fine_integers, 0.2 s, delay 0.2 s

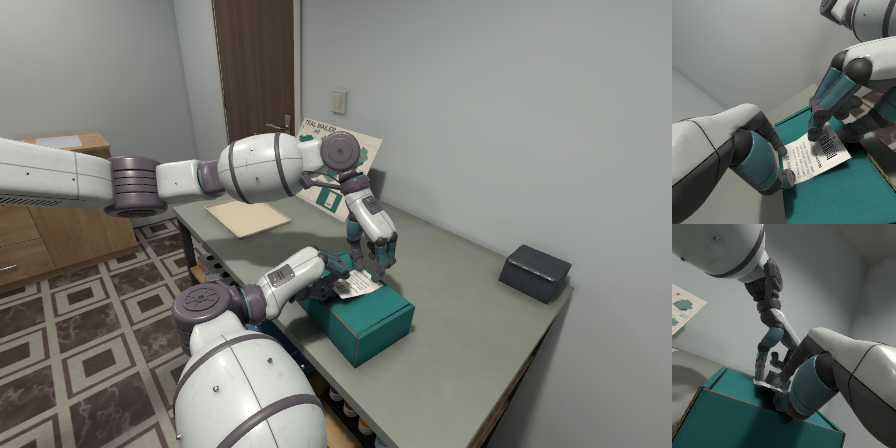R 691 -33 110, 80 -9 -60, 57 -22 79, 8, tips 21 36 152, 24 77 155, 9 52 88. L 780 -36 102, 1 -2 -100, -2 100 -2, 14, tips 21 -34 153, 23 -82 156, 9 -54 93. Base. Camera 346 -378 509, 61 63 -48, 74 -67 5
69115,-3288,10994,18803,14308,8548,833,2087,3609,15248,2363,7740,15499,895,5222,8802,78044,-3581,10181,-339,31331,-319,1362,2128,-3421,15340,2273,-8218,15563,885,-5428,9320,0,0,0

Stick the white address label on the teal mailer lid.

69138,-3209,10875,18818,14330,8531,1228,2182,3247,15321,2326,7765,15527,897,5351,9189,77621,-3391,9474,-351,31343,-227,1641,2122,-3260,15452,2268,-8368,15537,883,-5426,9329,-1,-1,3
